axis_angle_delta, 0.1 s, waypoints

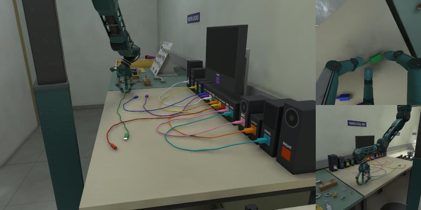R 263 430 874, 3 9 -100, 98 19 5, 39, tips 0 -21 152, 41 23 152, -14 8 153. Base. Camera -78 -922 1210, 36 88 -30, 92 -38 -3

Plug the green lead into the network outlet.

position: 0.1 0.2 -0.1; gripper: 4.0; thumb: 0.0 0.2 0.0; index: 0.0 0.0 0.0; middle: -0.1 0.1 -0.1
base: 0.0 0.0 0.0
